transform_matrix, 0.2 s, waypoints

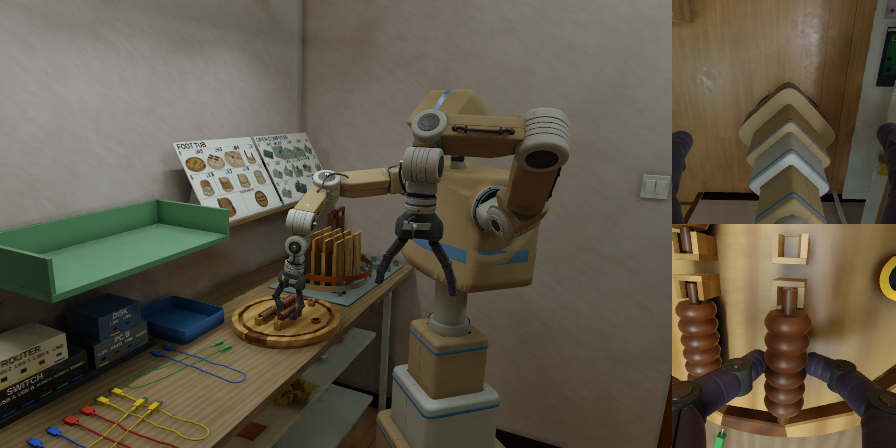R 473 -192 73, 12 -12 -99, -71 68 -17, 22, tips 0 -18 146, 0 20 146. L 335 403 375, 0 0 -100, 77 -64 0, 126, tips 0 75 146, 0 -74 147. Base. Camera 766 1233 716, -29 -93 -24, -95 30 2
right matrix: -0.694 -0.709 0.125 0.473 -0.720 0.684 -0.119 -0.192 -0.001 -0.172 -0.985 0.073; gripper: 0.022; thumb: 0.000 -0.018 0.146; index: 0.000 0.020 0.146
left matrix: 0.643 0.766 0.003 0.335 0.766 -0.643 -0.001 0.403 0.001 0.003 -1.000 0.375; gripper: 0.126; thumb: 0.000 0.075 0.146; index: 0.000 -0.074 0.147
base: 0.000 0.000 0.000

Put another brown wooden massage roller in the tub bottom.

right matrix: -0.693 -0.710 0.122 0.473 -0.721 0.683 -0.118 -0.192 0.000 -0.170 -0.985 0.073; gripper: 0.007; thumb: 0.000 -0.003 0.140; index: 0.000 -0.001 0.138
left matrix: 0.643 0.766 0.004 0.335 0.766 -0.643 0.000 0.402 0.002 0.003 -1.000 0.375
